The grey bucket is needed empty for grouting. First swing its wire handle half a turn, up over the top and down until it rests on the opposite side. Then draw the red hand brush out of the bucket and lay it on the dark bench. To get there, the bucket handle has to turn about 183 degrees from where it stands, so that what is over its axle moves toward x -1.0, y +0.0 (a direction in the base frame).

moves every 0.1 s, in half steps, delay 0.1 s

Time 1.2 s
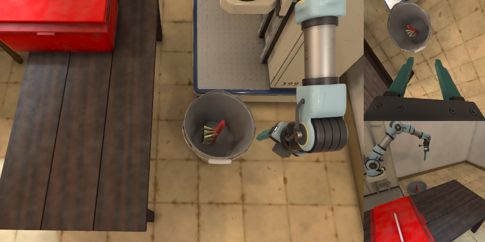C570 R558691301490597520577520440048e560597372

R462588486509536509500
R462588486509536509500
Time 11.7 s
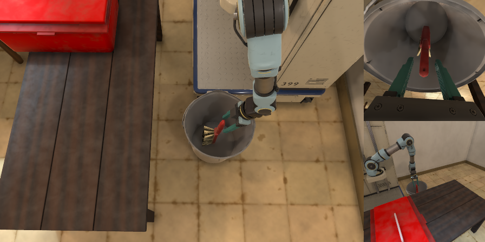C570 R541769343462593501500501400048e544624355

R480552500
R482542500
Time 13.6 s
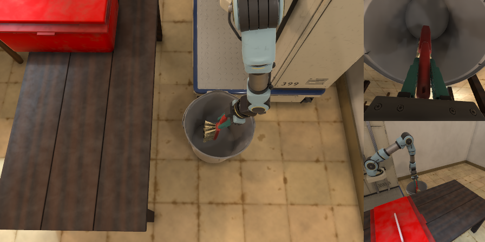C570 R538758343463593500500500400022e540611363

R498390498498502500500
R498390498496504498500
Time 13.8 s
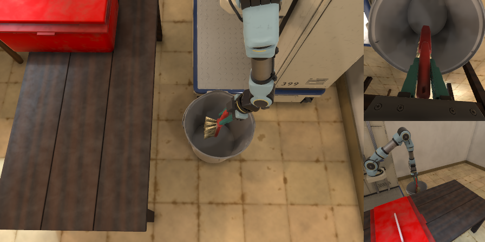C570 R538746343463593500500500400022e539601370

R494396497489510493500
R487404495483516490500
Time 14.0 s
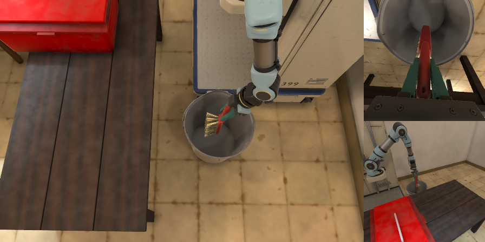C570 R537734343464593499498498400022e537592379

R485420494478522488500
R485440494478524486500
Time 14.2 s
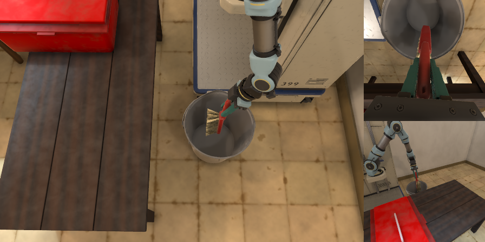C570 R536724342468595494490491401022e536585389

R483450492478524484500
R483452492476524485500
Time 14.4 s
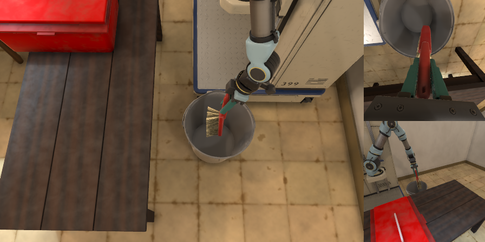C570 R534719342473596489481484403022e535581395

R483452492476524487500
R483452494476524487500
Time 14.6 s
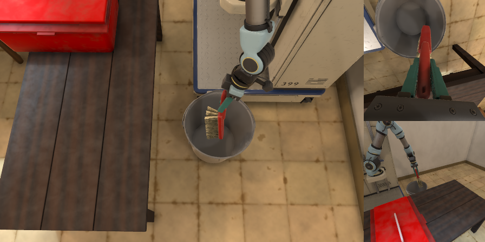C570 R532714341477596483471476407022e536577402

R483450492476524485500
R483450492476524485500
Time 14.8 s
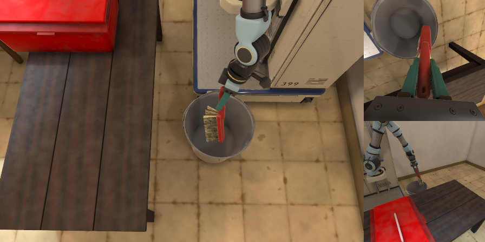C570 R531709340480595476461470413022e536574409

R483452492476524487500
R481452492476524487500
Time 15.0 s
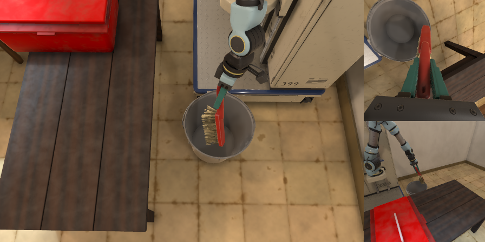C570 R529704339483594469452465420022e538572414

R475456491476524485500
R469460490476524485500
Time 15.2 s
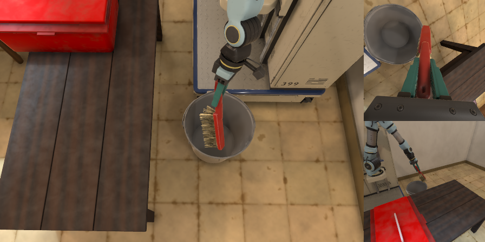C570 R526699338485591462443461428022e539570419

R458466489476524485500
R452470488476524485500
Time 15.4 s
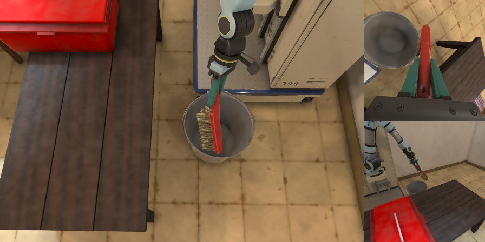C570 R523695337487589455435458437022e539569423

R444478486476524485500
R438482485476524485500
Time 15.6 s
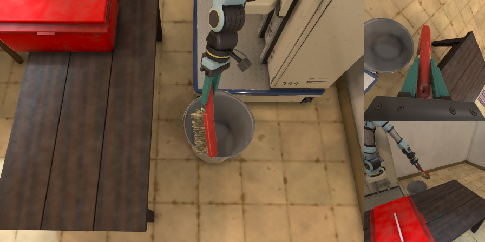C570 R517692335487585449427457447022e538569424

R430488486476524485500
R422494485476524487500
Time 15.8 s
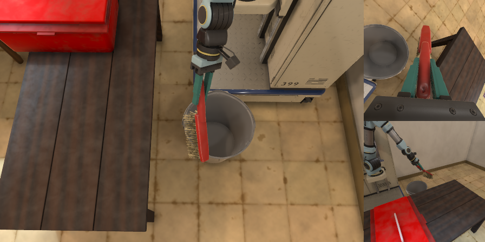C570 R510691334487581442420458458022e535570424

R418498484476524487500
R415498482476524485500e444518486
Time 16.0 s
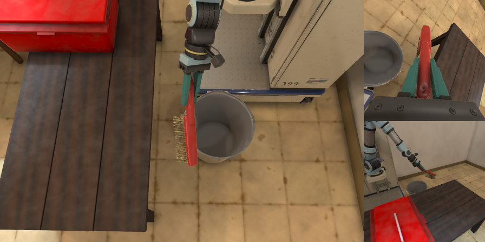C570 R501691332486576437414459469022e531571422

R413498482474524485500e436522489
R413500482474524485500
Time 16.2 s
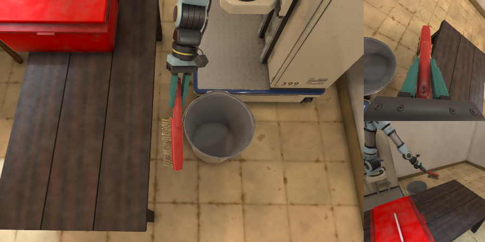C570 R492691330484571432410462481022e523574421

R414500484476524485500
R414498484476524485500
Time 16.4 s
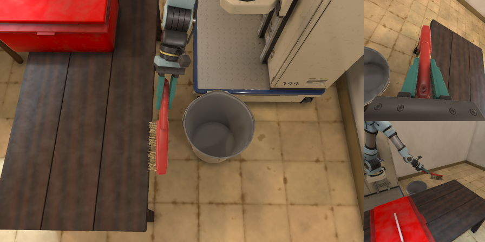C570 R483692328482566427406466492022e517577420

R414498484474524485500
R414498484474524487500
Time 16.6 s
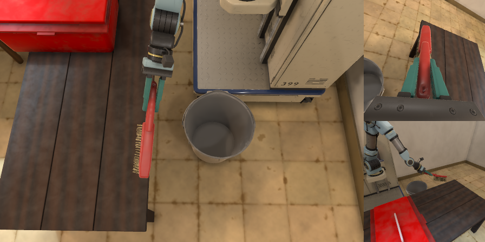C570 R473692327479560423404471504022e511580419

R414502484476524487500
R416506484476524485500e439540495
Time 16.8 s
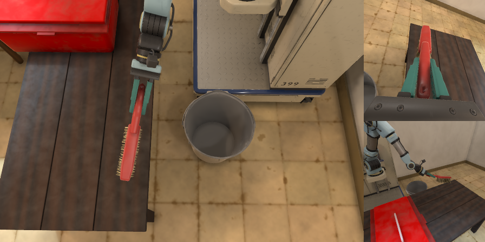C570 R463692325474554420404477515022e505583418

R416516486474524485500e433548494
R420528487474524485500
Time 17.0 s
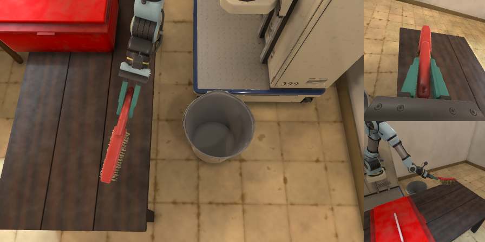C570 R454693323470549418405484525022e498589417

R430552488476522487500
R446574490481518490500
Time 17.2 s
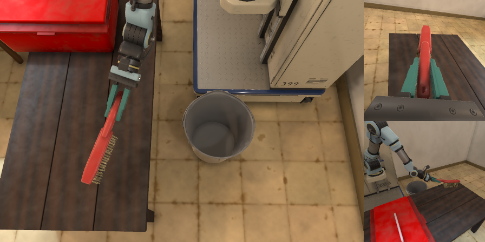C570 R445697322465543417407492535022e490596415

R467580496487512493500
R484570498494506497500
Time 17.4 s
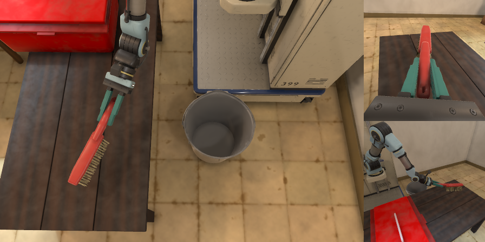C570 R440706321461539416409498541022e484604411

R494540499496502498500
hold
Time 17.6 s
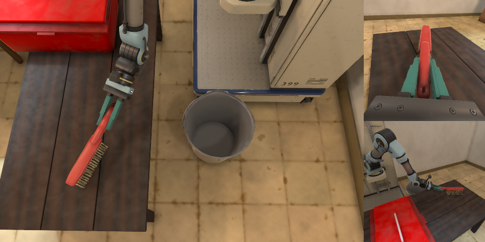C570 R439713321461538416409500543022e481609409

hold
hold
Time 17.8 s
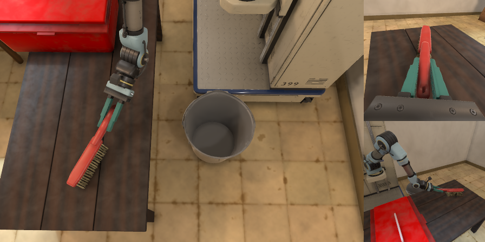C570 R439714321461538416410500543022e481609409

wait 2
R502496500
hold
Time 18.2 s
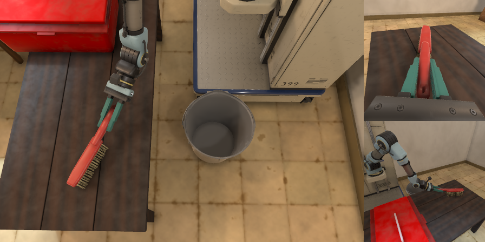C570 R439714321461538416410500543022e481609409

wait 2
R500498500
R500502500
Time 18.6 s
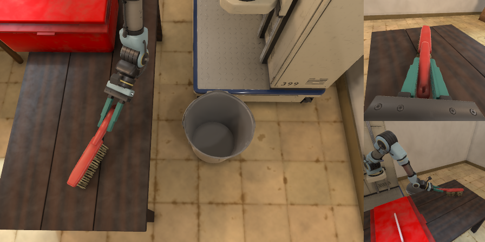C570 R439714321461538416410500543022e481609409

R502508500
R502510500
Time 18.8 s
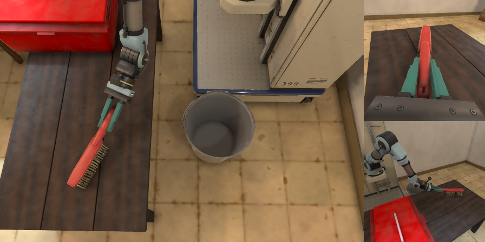C570 R439715321461538416410500543022e480610409

R500510502
R500496502500500500500
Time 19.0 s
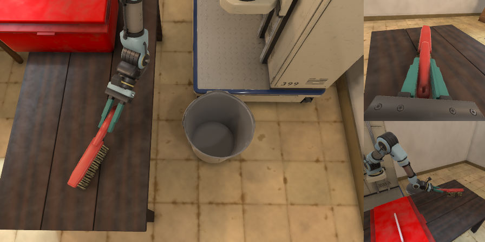C570 R439715321460536416409500543022e480611409

hold
hold
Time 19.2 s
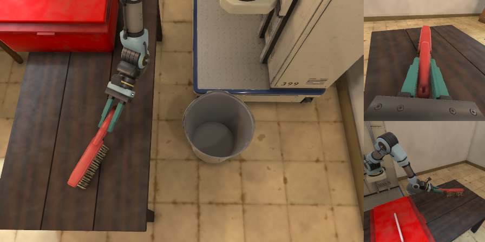C570 R439715321461538416409500542022e480610409

R500498500
hold
hold
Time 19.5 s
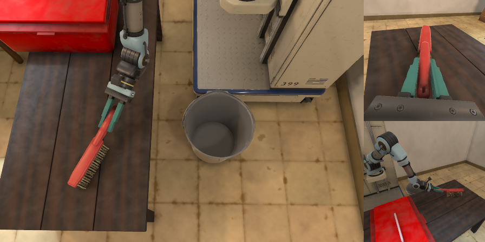C570 R439715321461537416409500542022e480610409

R500498500500500500526
hold
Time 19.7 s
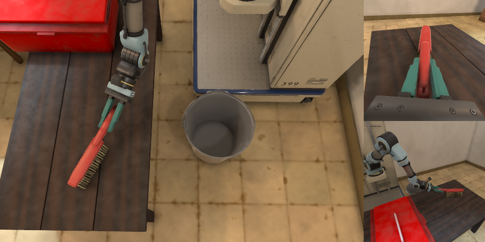C570 R439715321461538416409500542026e480610409

hold
hold
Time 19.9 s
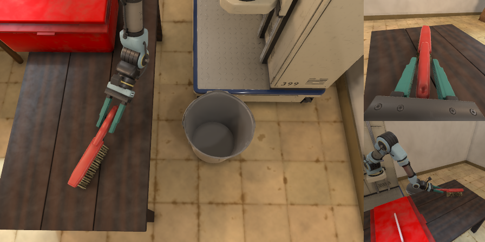C570 R439715321461538416409500542044e480610409

hold
hold
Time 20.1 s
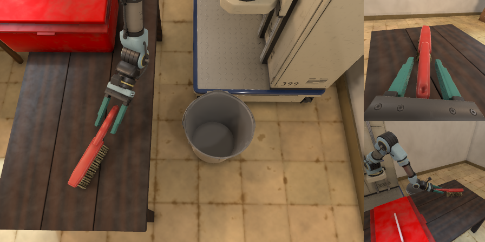C570 R439715321461537416409500542048e480610409

R500492504
R506464513
R511436523
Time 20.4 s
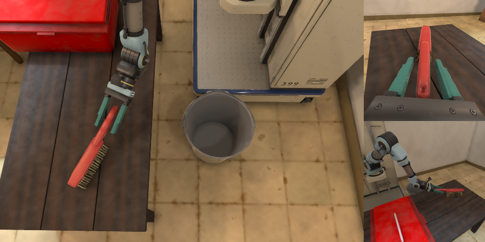C570 R439714321461538416409500543048e482607410

R514418531
R516414532
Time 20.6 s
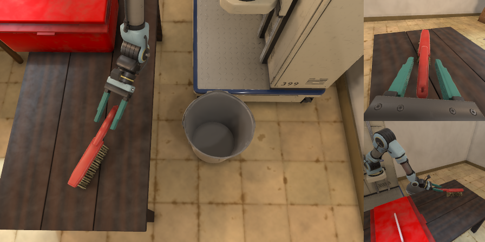C570 R440706324461537416410500543048e486600414

R515418528
R513432525
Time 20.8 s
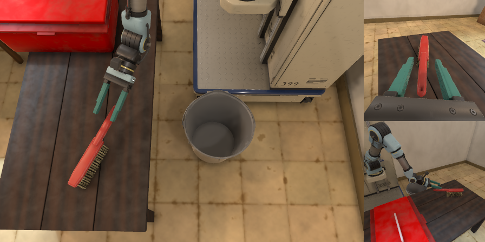C570 R442697328460537416410500543048e492593419

R506460515
R501486506
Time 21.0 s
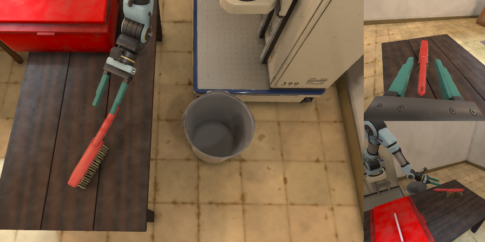C570 R443690330460538416410500543048e495589421

hold
hold
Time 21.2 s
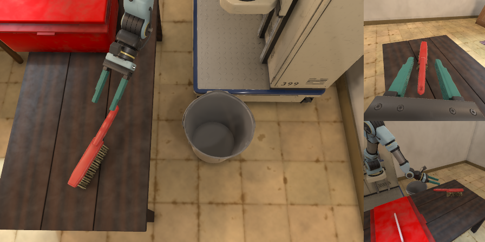C570 R443690330461538416410500543048e495589421

hold
hold
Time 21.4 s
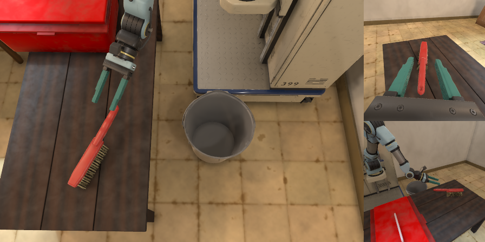C570 R443690330461538416409500543048e495589421

hold
hold
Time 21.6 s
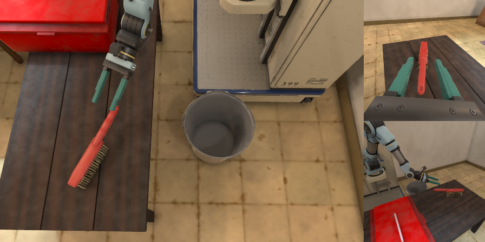C570 R443690330461538416409500543048e495589421

hold
hold
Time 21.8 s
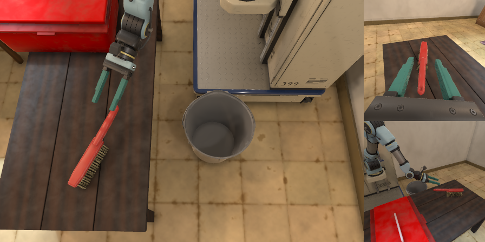C570 R443690330461537416409500542048e495589421

done
